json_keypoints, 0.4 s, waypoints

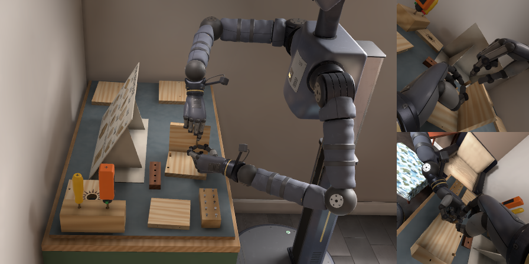R 460 99 181, 0 0 -100, 0 100 0, 9, tips 15 30 124, 16 63 125, 6 44 74, -10 40 66, -21 39 60. L 462 92 128, 34 -94 -1, -94 -34 0, 0, tips 18 -39 106, 19 -57 108, 6 -45 63, -10 -43 56, -22 -41 51. Base. Camera 641 1447 1093, -11 -83 -55, -99 8 8
{"right": {"points": [459.7, 98.6, 300.6, 460.0, 84.6, 180.6, 460.0, 113.5, 180.7], "thumb": [15.0, 29.7, 124.3], "index": [15.7, 63.4, 125.1], "middle": [5.9, 43.9, 74.1], "ring": [-10.2, 40.1, 66.2], "little": [-21.2, 38.6, 59.6]}, "left": {"points": [420.8, 204.9, 128.4, 452.6, 88.8, 127.8, 471.4, 95.7, 127.7], "thumb": [18.0, -39.0, 105.9], "index": [18.7, -56.9, 107.8], "middle": [6.3, -44.7, 62.9], "ring": [-9.8, -42.8, 56.4], "little": [-22.1, -41.4, 51.1]}, "base": [0.0, 0.0, 0.000]}

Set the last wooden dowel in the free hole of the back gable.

{"right": {"points": [458.8, 97.8, 275.0, 461.3, 85.0, 154.8, 461.3, 114.1, 155.2], "index": [15.5, 63.9, 125.1], "middle": [5.9, 43.8, 74.0], "ring": [-10.3, 40.2, 66.2], "little": [-20.9, 38.6, 59.4]}, "left": {"points": [420.9, 205.7, 128.2, 452.7, 89.6, 127.6, 471.5, 96.5, 127.6], "thumb": [18.6, -44.0, 103.5], "index": [19.5, -52.2, 105.4], "middle": [6.3, -44.4, 63.6], "ring": [-10.7, -42.8, 57.1], "little": [-21.5, -41.4, 51.6]}}
